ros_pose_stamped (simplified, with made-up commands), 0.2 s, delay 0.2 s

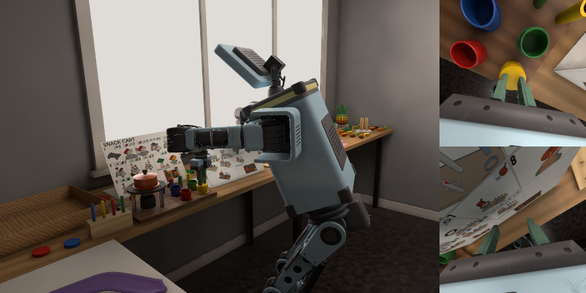R 378 -349 146, 0 1 -100, -73 -69 -1, 58. L 456 10 75, 0 0 -100, -12 -99 0, 23. Base. Camera -246 1329 584, 40 -89 -22, -91 -41 -4
right_pose: {position: {x: 0.3782, y: -0.3490, z: 0.1456}, orientation: {x: -0.919, y: 0.395, z: -0.001, w: 0.003}}
right_gripper: {position: 0.0583}
left_pose: {position: {x: 0.4563, y: 0.0099, z: 0.0745}, orientation: {x: 0.998, y: -0.062, z: -0.001, w: 0.002}}
left_gripper: {position: 0.0227}
base: {forward: 0.0000, left: 0.0000, turn_left: 0.000}

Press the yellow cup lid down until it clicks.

right_pose: {position: {x: 0.3805, y: -0.3494, z: 0.1456}, orientation: {x: -0.919, y: 0.395, z: -0.001, w: 0.003}}
left_pose: {position: {x: 0.4564, y: 0.0113, z: 0.0870}, orientation: {x: 0.998, y: -0.063, z: -0.008, w: 0.003}}
left_gripper: {position: 0.0397}
base: {forward: 0.0001, left: -0.0002, turn_left: 0.000}
